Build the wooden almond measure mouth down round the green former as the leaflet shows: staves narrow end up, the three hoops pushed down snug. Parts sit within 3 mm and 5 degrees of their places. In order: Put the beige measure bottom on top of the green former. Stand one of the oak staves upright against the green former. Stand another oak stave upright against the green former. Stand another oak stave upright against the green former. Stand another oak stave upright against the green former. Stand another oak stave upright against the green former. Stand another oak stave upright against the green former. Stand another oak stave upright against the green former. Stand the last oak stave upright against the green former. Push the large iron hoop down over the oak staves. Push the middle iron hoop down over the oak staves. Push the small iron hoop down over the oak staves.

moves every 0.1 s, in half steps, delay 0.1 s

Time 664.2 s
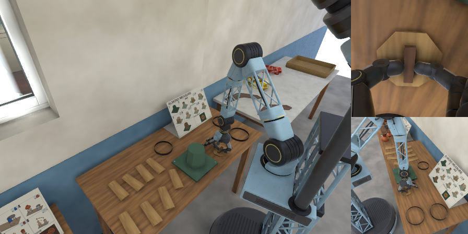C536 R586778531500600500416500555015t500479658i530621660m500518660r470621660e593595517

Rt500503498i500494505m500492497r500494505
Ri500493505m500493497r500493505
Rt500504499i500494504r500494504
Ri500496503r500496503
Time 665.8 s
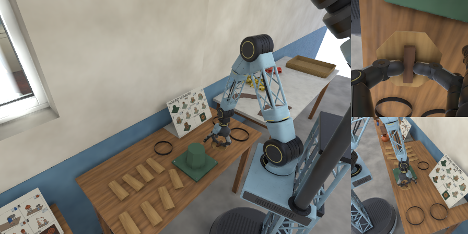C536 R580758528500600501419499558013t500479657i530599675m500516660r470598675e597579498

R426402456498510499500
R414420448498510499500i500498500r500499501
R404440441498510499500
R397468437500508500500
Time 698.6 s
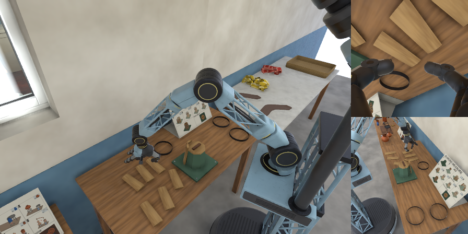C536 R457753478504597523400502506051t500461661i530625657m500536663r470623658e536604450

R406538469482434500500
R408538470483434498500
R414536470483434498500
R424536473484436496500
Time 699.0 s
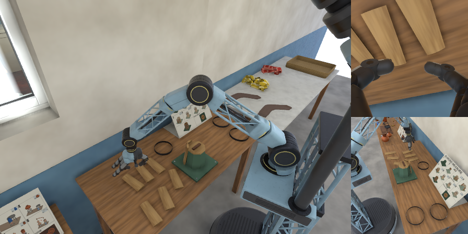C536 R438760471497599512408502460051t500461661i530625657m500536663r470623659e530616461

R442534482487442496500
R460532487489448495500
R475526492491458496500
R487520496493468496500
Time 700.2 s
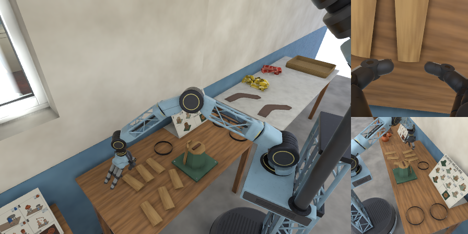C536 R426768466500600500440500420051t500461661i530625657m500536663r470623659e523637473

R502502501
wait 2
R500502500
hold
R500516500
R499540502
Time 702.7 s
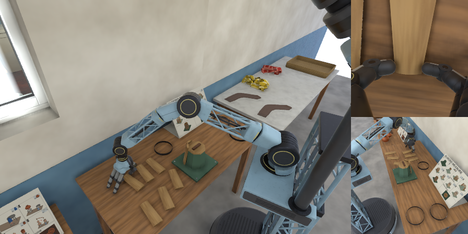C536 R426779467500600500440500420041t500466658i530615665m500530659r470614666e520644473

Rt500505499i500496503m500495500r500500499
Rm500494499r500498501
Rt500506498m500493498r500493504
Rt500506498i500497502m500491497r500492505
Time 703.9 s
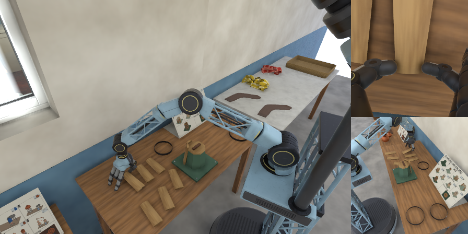C536 R427772466500600500440500420041t500467658i530607671m500531661r470605671e522639474

R516450486i500511492r500507495
R522452482t500502499i500509493m500496499r500505496
R525452481i500507494r500505496
R530458479i500505496r500504497
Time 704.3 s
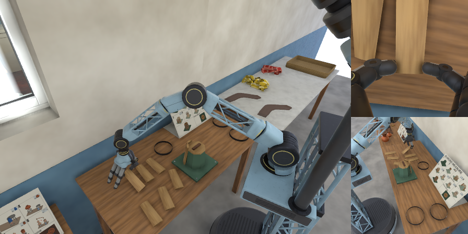C536 R431762463500600500440500420042t500467658i530616664m500532661r470614665e526630473

R531462478r500503498
R529468479r500503498
R525474481m500497499
R521484484i500501499
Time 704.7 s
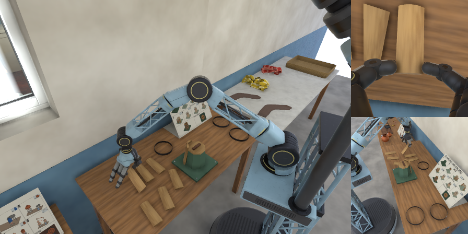C536 R437755459500600500440500420041t500467658i530620661m500531661r470618662e530620472

R515490487
R510496494t500501500i500501499
R504498497
hold
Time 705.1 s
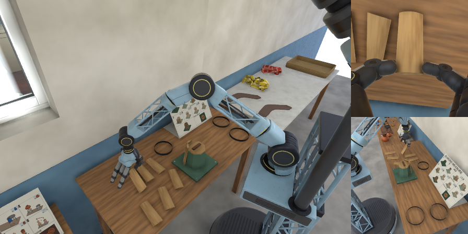C536 R439753457500600500440500420041t500466658i530619662m500531661r470619662e532616471

hold
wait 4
R498500499
hold
hold
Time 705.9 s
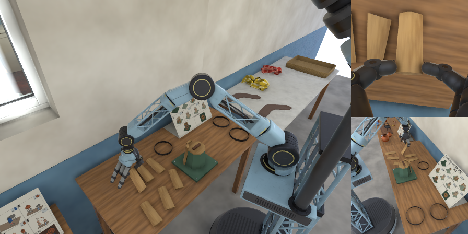C536 R439752457500600500440500420041t500466659i530619662m500531661r470619662e532616471

hold
R502498501t500502499m500496498
R502494501500502500500t500504499i500500499m500494498r500496503
R502490501500512500500i500498502r500492506
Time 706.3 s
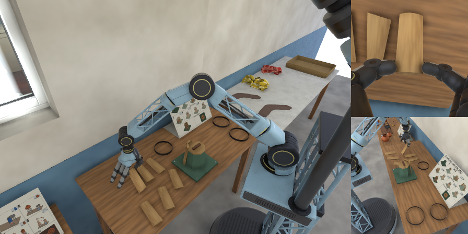C536 R439752457500600500440500420041t500466659i530619662m500531661r470619662e532616470

R505488503502526501500i500497502
R514486507501544503500t500504498i500498502m500493497r500492505
R522482513503556504500t500505498i500496503m500492497r500492505
R536478522504564502500i500492505m500491496r500492505
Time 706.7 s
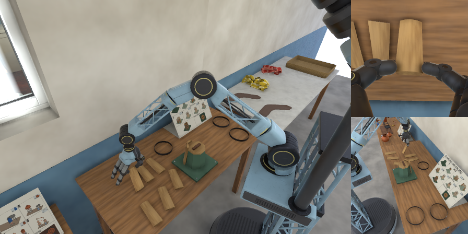C536 R441749458499600501424500435041t500466659i530615665m500531661r470609668e534613468

R544478529505566503500t500506498i500494504m500490496r500492505
R553480538505570503500t500507497i500494504m500489495r500492504
R559478543506570501500i500494504m500488495r500494503
R563480547507570499500i500495503r500495502
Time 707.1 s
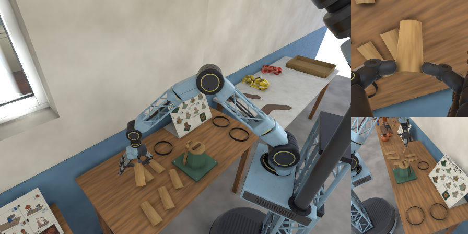C536 R450745464498600505402499478041t500466659i530607671m500531661r470600674e539604463

R563480549507570499500i500498501r500496502
R565482553507570499500i500499500
R565480557508570497500i500498501
R565482557507570495500
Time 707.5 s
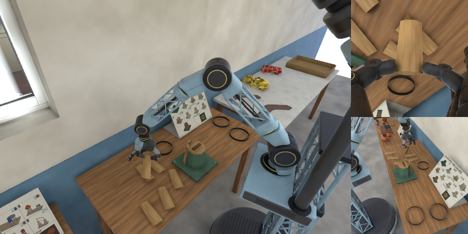C536 R463741475502600510404499527041t500466659i530603673m500531661r470595676e546595458

R565484557507570495500i500496502
R564486559507570495500
R566486560506570492500
R563486561506570492500
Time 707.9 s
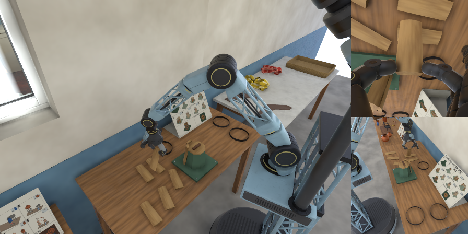C536 R476737486510599511428499569041t500466659i530599675m500531661r470595676e550591455

R563488561504570491500i500498501
R564490559504570491500
R567494558504570488500
R567496558502570487500
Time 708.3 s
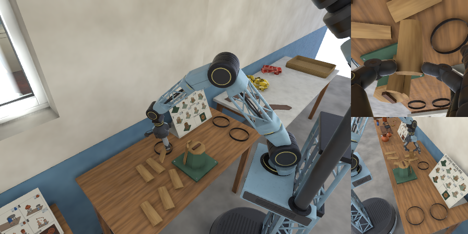C536 R489734498520598507470500595041t500466659i530598675m500531661r470595676e551589455

R570498557501570489500
R572502556500570491500
R576504554498570490500e511504541
R575508551496570489500
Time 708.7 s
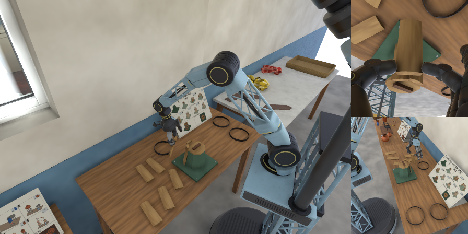C536 R503734510528596495519500598041t500466659i530597676m500531661r470595676e552590460

R576510549496570489500
R577512543494570490500
R577514539493568492500
R577518534493570492500
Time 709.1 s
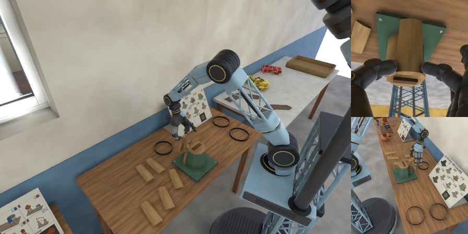C536 R518735519527594478564500577041t500466659i530597676m500531661r470595676e553592469

R574518530492570494500
R566518520491568496500
R558518513491564496500
R543516504491558496500
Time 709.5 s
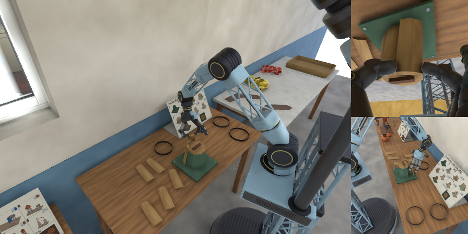C536 R532739524517591462592500539041t500466659i530597676m500531661r470595676e557593479

R529514496492550498500
R517510493494538499500
R510508494496528500500
R504504496497516501500
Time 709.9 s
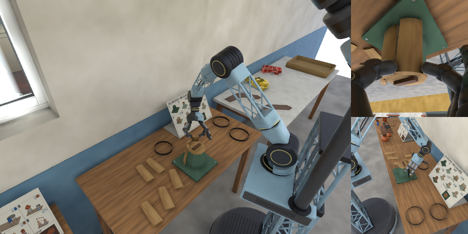C536 R537741523504589454600499507041t500466659i530597676m500531661r470595676e560593484

R501502498
hold
hold
hold
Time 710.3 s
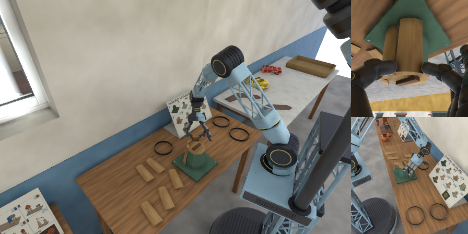C536 R537741523501588453600500502041t500466659i530597676m500531661r470595676e561592485

R500504496495500502500
R498506490487500503500
R498508486487502503500i500499500m500489496
R498508486
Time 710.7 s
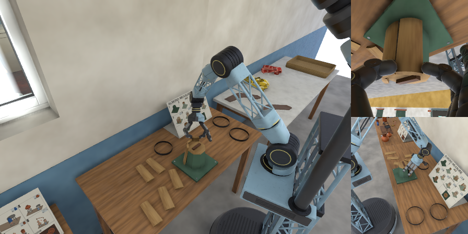C536 R537742521501586449600501502041t500466659i530597676m500531661r470595676e561593487

R500508487497500501500i500499500
R499510493t500505498i500499500m500492497
R500510500t500502499m500497499
Rt500499500i500501500m500501500
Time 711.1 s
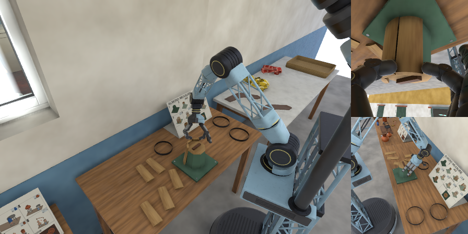C536 R537743519500585447600501502041t500466659i530595676m500531661r470595676e560594488

hold
Rt500498500m500501500
Rt500497500i500508496m500503500r500508496
Rt500494504i500516490m500506504r500517491
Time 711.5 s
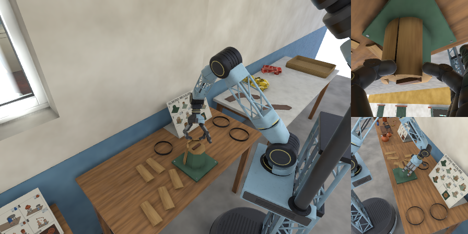C536 R537743519500585447600501502043t500465658i530597676m500532661r470595676e560595488

Rt500495504i500516490m500506505r500522486
Rt500497503i500516489
Ri500513491r500513490
Ri500510492
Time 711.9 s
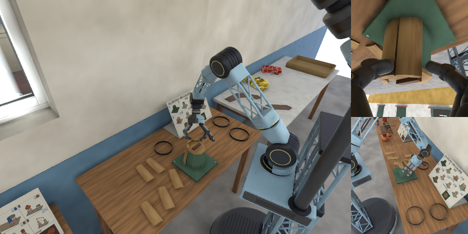C536 R537743519500585447600501502054t500460662i530616664m500538665r470617663e560595488

Rr500506495
Rt500499500
hold
Ri500501499
hold
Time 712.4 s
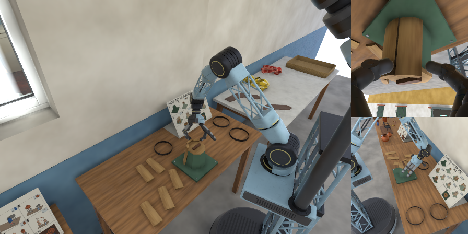C536 R537743519500585447600501502055t500460663i530624657m500538666r470624657e560595488

R501496507t500501500m500498500
R502488519t500504499i500497502m500495499r500497502
R497484523500492500500t500501499i500501500m500499500r500501500
R491486518502476501500t500502499i500499501m500497499r500499501
R475492505504458500500t500504499i500495504m500494498r500495504
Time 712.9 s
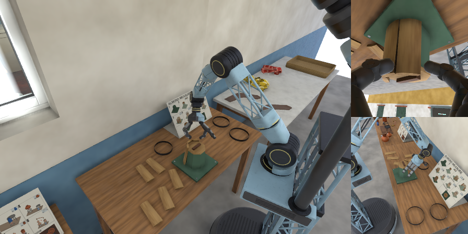C536 R537741522501585447600501504051t500461663i530623658m500536665r470623658e561595489

R457492492506444501500t500505499i500493506m500493498r500493506
R438494476508434502500t500504499i500492506m500494498r500492506
R425498462508428502500t500497499i500505496m500505499r500505496
R417504447510426503500m500507500
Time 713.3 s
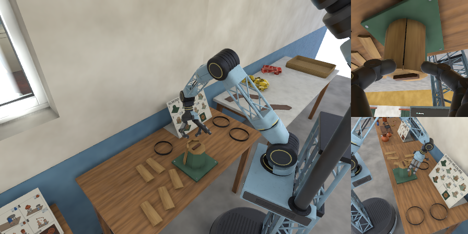C536 R530739521517587453592502538040t500466661i530617663m500529663r470617663e556596484

R415510437509426504500
R418512427508426506500
R423514421505426507500
R427518414504426509500
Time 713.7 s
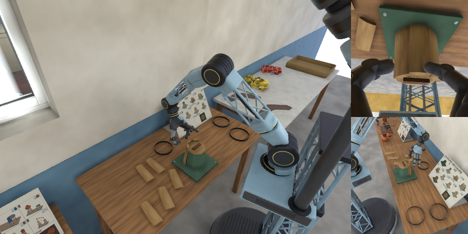C536 R514740510534590472561501579050t500462660i530624657m500536663r470624657e548597471

R432520412504426509500
R440522410504426511500
R444524407502426510500
R449526405501426512500
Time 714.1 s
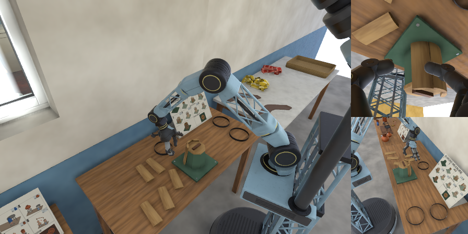C536 R500744493538592494513501599051t500462660i530624657m500536663r470624657e544597457

R452526404499428511500
R457526402496428512500
R457528402496428512500
R460530402495426511500
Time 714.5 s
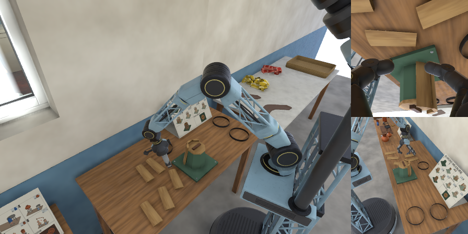C536 R490749474530595511463501593051t500462660i530624657m500536663r470624657e543597445

R458528401493426510500
R459528403491428509500
R458528405491428509500
R458528405489428508500
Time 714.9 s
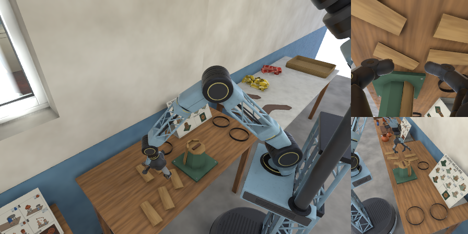C536 R482754454516597518421501562051t500462660i530624657m500536663r470624657e542597437

R456528409488428505500
R455528415487428504500
R453528420487428504500
R455528428486428502500
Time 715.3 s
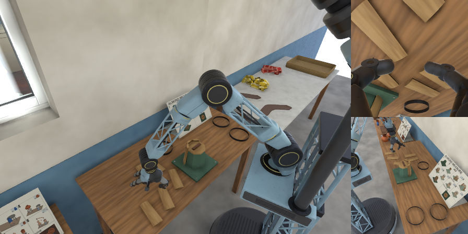C536 R473759435504599516401501515051t500462660i530624657m500536663r470624657e539600435

R457528438485428499500
R462526452486432497500
R471524465486440497500e476534562
R481522479488450496500e481530560
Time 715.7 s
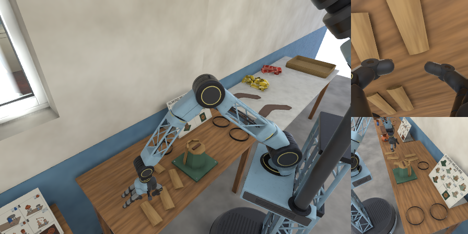C536 R464765422499600507406501465051t500462660i530624657m500536663r470624657e534606441

R488518492490460497500e487526552
R496514498495472497500e494516535
hold
hold
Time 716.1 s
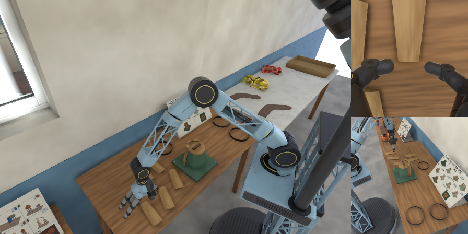C536 R462768418500600501421500439051t500462660i530624657m500536663r470624657e531612450

hold
hold
hold
R500526504500498500500
R499550506
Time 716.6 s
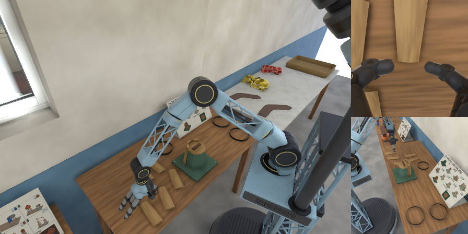C536 R462768418500600500422500438051t500462660i530624657m500536663r470624657e531612451

R500560504
R500546500
R503530499
R502520501
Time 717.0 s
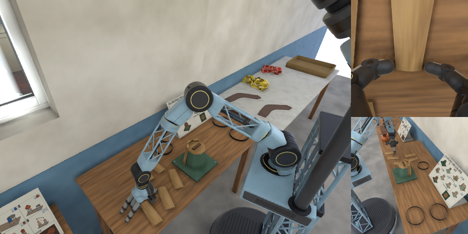C536 R462778419500600500422501437051t500462660i530624657m500536663r470624657e527618450

R500514500
hold
hold
Rt500503498m500499498
Rt500506498m500496498
